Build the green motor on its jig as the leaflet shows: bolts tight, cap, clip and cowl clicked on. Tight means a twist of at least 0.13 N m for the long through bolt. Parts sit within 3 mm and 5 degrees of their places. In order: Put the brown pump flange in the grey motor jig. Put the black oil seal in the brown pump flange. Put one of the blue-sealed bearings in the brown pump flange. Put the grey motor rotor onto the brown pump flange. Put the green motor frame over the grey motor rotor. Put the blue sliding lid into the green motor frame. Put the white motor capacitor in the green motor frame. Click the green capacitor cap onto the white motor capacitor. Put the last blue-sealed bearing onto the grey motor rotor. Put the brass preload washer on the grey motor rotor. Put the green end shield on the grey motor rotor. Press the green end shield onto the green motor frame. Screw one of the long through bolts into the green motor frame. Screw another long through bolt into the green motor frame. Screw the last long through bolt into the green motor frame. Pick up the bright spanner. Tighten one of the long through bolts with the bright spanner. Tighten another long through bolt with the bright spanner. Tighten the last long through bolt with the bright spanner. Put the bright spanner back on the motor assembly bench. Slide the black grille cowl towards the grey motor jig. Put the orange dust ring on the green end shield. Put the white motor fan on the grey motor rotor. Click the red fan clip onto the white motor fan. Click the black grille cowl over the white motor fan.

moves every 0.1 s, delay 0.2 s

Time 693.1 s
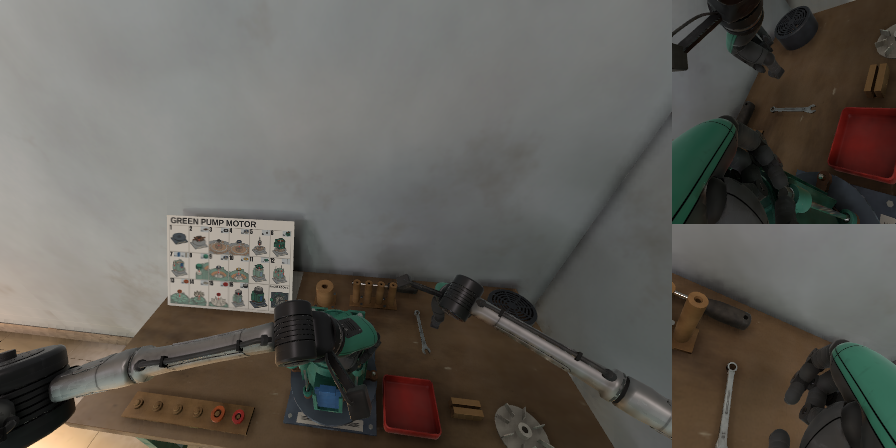C534 R561636347500600500543500590012t517528606i517566608m506543574r490540566l479539560e604578258 L507620309500600500422500437000t518465605i519443608m506457571r490460563l479461556e405580279

Lt501493497i501509495m500500497r500500497l500500498
Lt501492496i502510494m500500497l500500498
Lm500500497r500499498l500500498
Lm500500497r500499498l500499498
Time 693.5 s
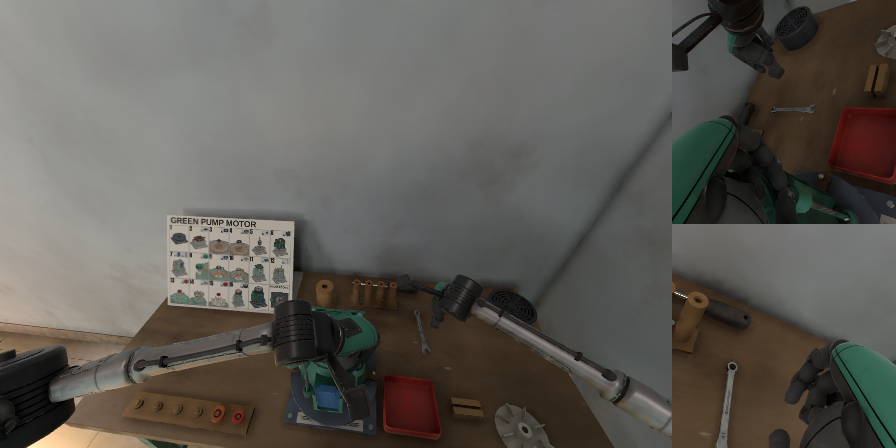C534 R561636347500600500543500590012t517528606i517566608m506543574r490540566l479539560e604578258 L507620309500600500422500437000t518465606i519443608m506456567r490460559l479460554e405580279

Lt500493497m500499498
hold
Lm500499499r499499499l500499499
hold
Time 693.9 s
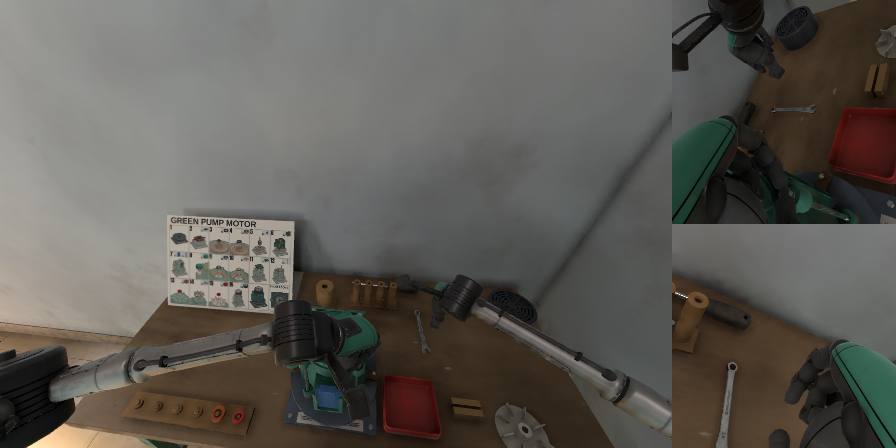C534 R561636347500600500543500590012t517528606i517566608m506543574r490540566l479539560e604578258 L507620309500600500422500437000t518465606i519443608m506455563r490457556l478458551e405580279

hold
Lr500498499
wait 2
Lt501495497i501504497m500500501r500501501l500500501
Lt500502500i500496500m500500502r500502502l500501502
Li500495500m500500503r500501503
Lt501503500i499496500m500500503l501501502
Lt502501500r500500502
Lt502501500m500500502r500501502l501500502
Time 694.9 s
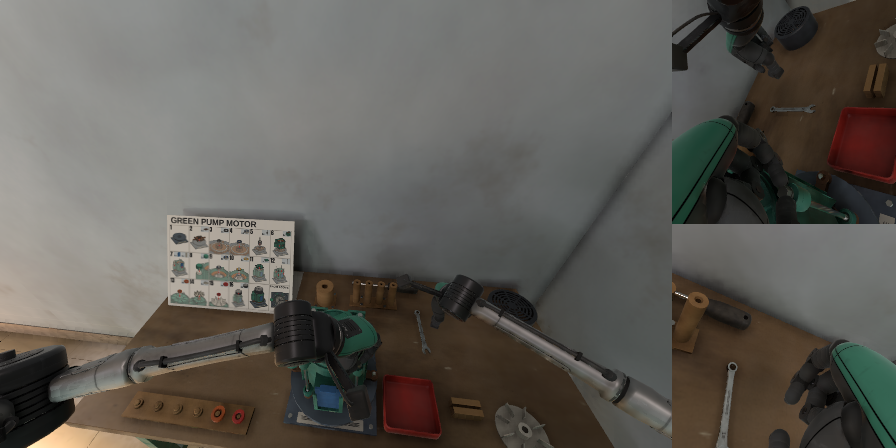C534 R561636347500600500543500590012t517528606i517566608m506543574r490540566l479539560e604578258 L507620309500600500422500437003t518466605i519440608m506455565r490459558l478459552e405580279

Lt501500500i499501500
Lt500496499i500505499r500500501
Lt500491497i502511497m500500501r500500501
Lt500488495i502513495
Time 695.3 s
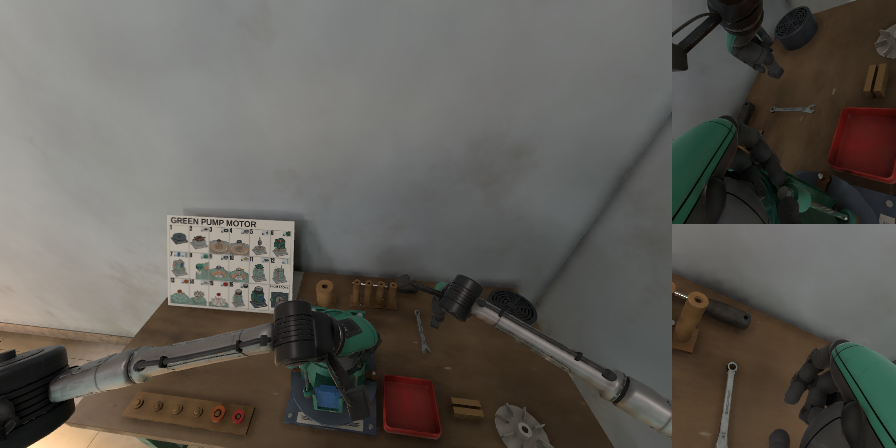C534 R561636347500600500543500590012t517528606i517566608m506543574r490540566l479539560e604578258 L507620309500600500422500437005t520467605i518439608m506455568r490459560l479460554e405580279

Lt498490496i502512495m500500501l500500501
Lt498489495
Lt498489495m500500501r500500501
Lt498489494
Lt498488494
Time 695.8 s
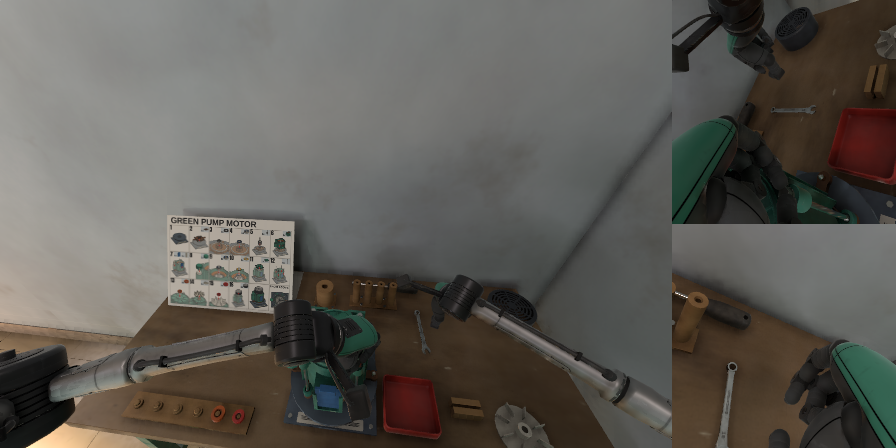C534 R561636347500600500543500590012t517528606i517566608m506543574r490540566l479539560e604578258 L507619309500600500422500437000t518464606i518443609m506455569r490459561l478460555e405580280

Li503512493
Lt499488494
Lt499487494i500513493
Li495512493
Lt498500500i499500500
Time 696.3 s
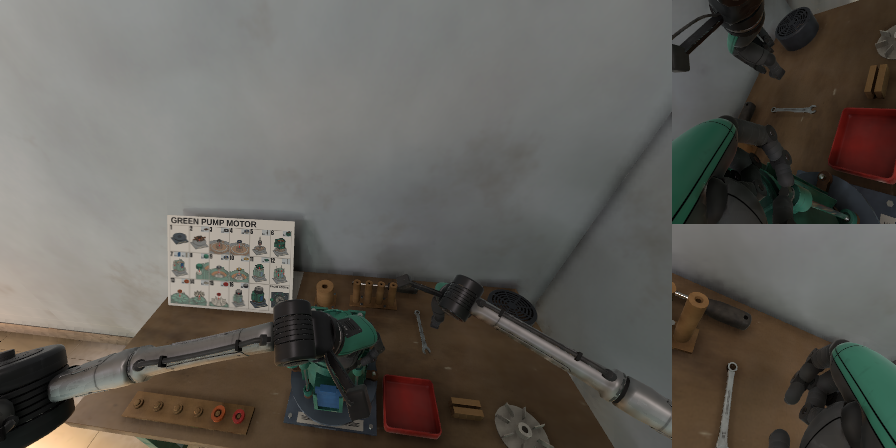C534 R561636347500600500543500590012t517528606i517566608m506543574r490540566l479539560e604578258 L507619309500600500422500437000t514463606i526445609m506455569r490459562l478460556e405580280

Lt497503500i502497499
Li503497499
Lt501503500i501496500
Lt506503500i495495500
